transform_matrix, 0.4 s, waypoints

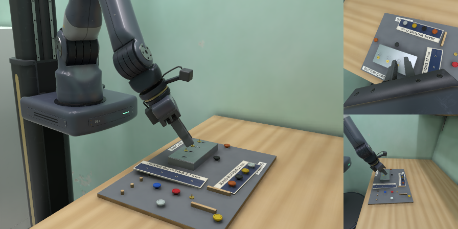R 512 -46 68, 41 37 -83, 67 -74 0, 20. Camera 934 -668 355, -58 76 -29, 80 61 2
matrix: 0.617 0.671 0.412 0.512 0.557 -0.742 0.373 -0.046 0.556 -0.001 -0.831 0.068; gripper: 0.020

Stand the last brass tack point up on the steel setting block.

matrix: 0.758 0.411 0.507 0.598 0.344 -0.912 0.226 -0.169 0.555 0.003 -0.832 0.052
